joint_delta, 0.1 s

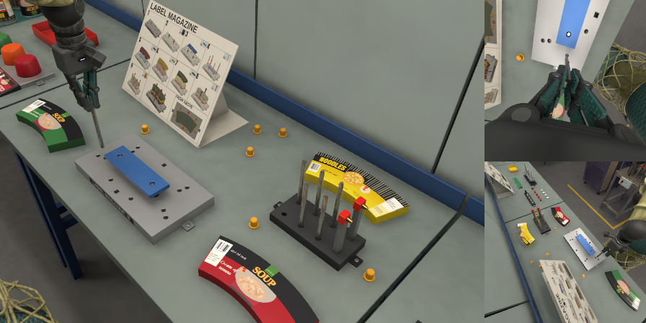R joints 160 0 33 123 -17 -41 -56, 531 26 199, 0 -1 -100, -98 -18 0, 9. Torso joints 604. Base. Camera 341 -927 784, 42 63 -65, 83 -55 1

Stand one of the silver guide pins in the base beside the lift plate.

R489491501506499522506491 B500500500
